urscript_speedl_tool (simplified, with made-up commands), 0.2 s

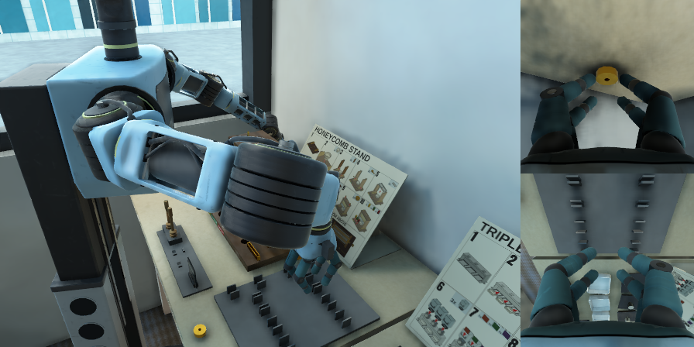R 106 555 561, 0 100 0, 89 0 46, 28, tips 19 -22 131, 19 22 131, -19 22 131, -19 -22 131. L 94 691 1391, 27 86 42, -84 0 55, 30, tips 19 24 131, 19 -23 131, -19 -23 130, -19 23 130. Base. Camera 717, 0 48 88, 100 0 0

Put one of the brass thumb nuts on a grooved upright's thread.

right: speedl(in_tool([0.000, 0.000, 0.000, 0.00, 0.00, 0.00]), a=5)
right: rq_move(192)
right: set_thumb([0.000, 0.000, 0.000])
right: set_index([0.000, 0.000, 0.000])
right: set_middle([0.000, 0.000, 0.000])
right: set_ring([0.000, 0.000, 0.000])
left: speedl(in_tool([0.000, 0.000, 0.000, 0.00, 0.00, 0.00]), a=5)
left: rq_move(202)
left: set_thumb([0.000, -0.007, 0.003])
left: set_index([0.000, 0.009, 0.001])
left: set_middle([0.000, 0.009, 0.001])
left: set_ring([0.000, -0.012, 0.001])
set_base([0.000, 0.000, 0.00])
